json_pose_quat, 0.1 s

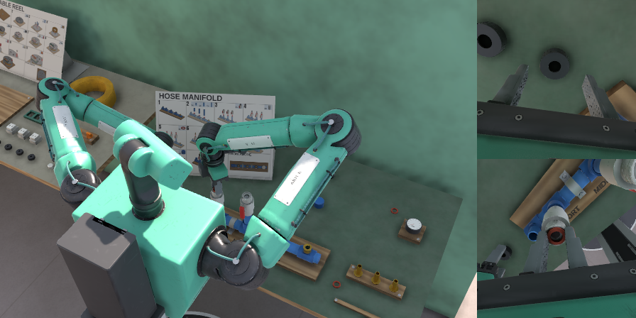R 362 15 184, 1 0 -100, -60 -80 0, 22. L 373 229 50, 0 1 -100, 50 -87 -1, 72. Base. Camera -547 -645 1443, 59 37 -71, 49 -87 -5
{"right": {"position": [0.362, 0.015, 0.184], "rotation": [0.001, -0.949, 0.316, -0.002], "gripper": 0.022}, "left": {"position": [0.373, 0.229, 0.050], "rotation": [0.004, -0.967, -0.256, 0.000], "gripper": 0.072}, "base": [0.000, 0.000, 0.000]}

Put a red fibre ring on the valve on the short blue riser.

{"right": {"position": [0.362, 0.016, 0.183], "gripper": 0.033}, "left": {"rotation": [0.005, -0.967, -0.256, 0.000]}}
